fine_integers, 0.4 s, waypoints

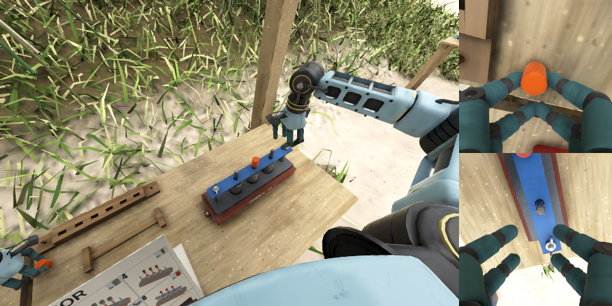R 439 -359 250, 0 0 -100, 100 -5 0, 36, tips 19 -26 131, 19 26 132, -19 26 131, -19 -26 131. L 400 528 29, 0 0 -100, -89 -46 0, 18, tips 18 16 131, 19 -18 131, -19 -5 127, -19 6 127. Base. Camera 125 -27 675, 59 -23 -77, -36 -93 0
43859,-35871,25005,22742,21644,65,3617,1886,-2601,13060,1857,2636,13150,-1857,2574,13066,-1857,-2618,13091,39962,52830,2942,26864,-16255,-51,1810,1837,1596,13061,1857,-1834,13141,-1857,-462,12702,-1857,594,12746,0,0,0

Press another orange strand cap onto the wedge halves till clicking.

43853,-35883,25003,22744,21645,75,3623,1888,-2632,13055,1857,2701,13126,-1857,2612,13073,-1857,-2595,13105,39998,43392,6780,26602,-16693,-56,345,1836,-286,12235,1857,1259,11598,-1857,1269,11660,-1857,-1135,11756,1,9,4
